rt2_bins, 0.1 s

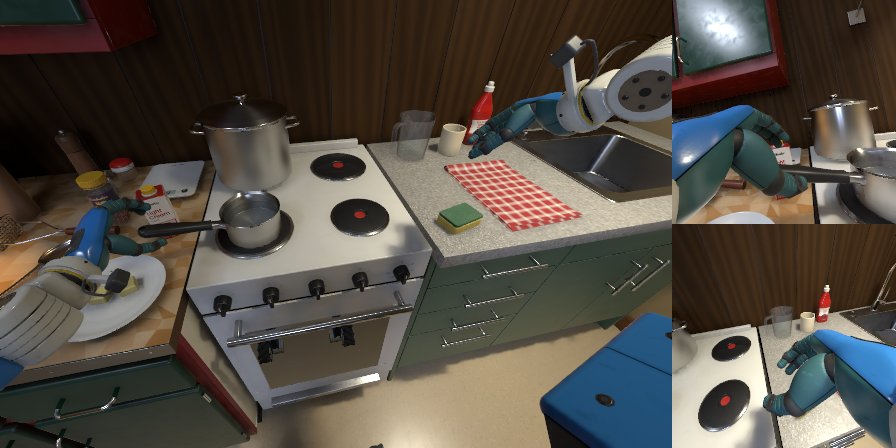R 528 -364 246, 34 58 -74, 82 -57 -7, 44, tips 15 17 124, 22 76 126, 4 77 125. L 572 247 126, 72 -41 -56, -70 -37 -62, 57, tips 15 -10 124, 21 -83 125, 5 -82 125. Base. Head -12 41. Camera 134 -18 455, 74 -16 -66, -21 -98 0

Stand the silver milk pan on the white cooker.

0 128 128 128 128 128 128 137 128 128 128 128 128 128 128 128 128 125 133 136 128 128 128 103 128 128 128 128 128 128 128 128 128 128 128 128 128 128
